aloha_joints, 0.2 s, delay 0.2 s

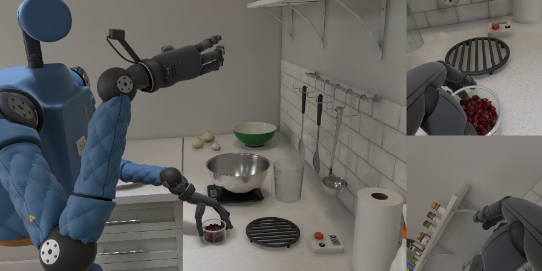R joints 36 40 1 137 -119 54 -72, 430 -179 647, 22 96 16, 97 -23 6, 96, tips 17 -13 122, 29 106 124, 6 107 125, -18 107 121. L joints 9 13 -36 96 -5 -55 70, 472 69 40, 14 -42 -89, -95 -32 0, 80, tips 17 -2 124, 29 -103 125, 6 -95 125, -17 -93 121. Torso joints 588. Camera 418 -1027 702, 3 96 -29, 100 -5 -5
[0.159, 0.225, -0.635, 1.674, -0.095, -0.964, 1.224, 0.83, 0.017, -0.002, 0.124, 0.029, -0.103, 0.125, 0.006, -0.095, 0.125, -0.017, -0.093, 0.121, 0.637, 0.694, 0.026, 2.385, -2.084, 0.936, -1.257, 1.00, 0.017, -0.013, 0.122, 0.029, 0.106, 0.124, 0.006, 0.107, 0.125, -0.018, 0.107, 0.121, 0.588]

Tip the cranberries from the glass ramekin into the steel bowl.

[0.159, 0.225, -0.635, 1.674, -0.094, -0.964, 1.224, 0.63, 0.019, -0.032, 0.123, 0.027, -0.082, 0.128, 0.006, -0.088, 0.125, -0.017, -0.094, 0.121, 0.637, 0.694, 0.025, 2.385, -2.085, 0.936, -1.257, 1.00, 0.017, -0.013, 0.122, 0.029, 0.106, 0.124, 0.006, 0.107, 0.125, -0.018, 0.107, 0.121, 0.588]
